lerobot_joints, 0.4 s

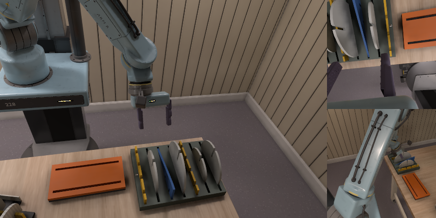R joints -34 37 25 113 -86 44 -79, 439 377 165, 48 2 -88, 7 -100 1, 72. Torso joints 521. Camera 896 280 641, -71 24 -66, 23 97 10
{"j1.pos": -33.7, "j2.pos": 37.1, "j3.pos": 25.3, "j4.pos": 112.6, "j5.pos": -86.5, "j6.pos": 43.8, "j7.pos": -79.2, "grip.pos": 100, "t1.pos": 521.3}

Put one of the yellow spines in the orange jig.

{"j1.pos": -28.6, "j2.pos": 38.9, "j3.pos": 26.5, "j4.pos": 112.1, "j5.pos": -88.4, "j6.pos": 42.5, "j7.pos": -77.7, "grip.pos": 100, "t1.pos": 521.5}
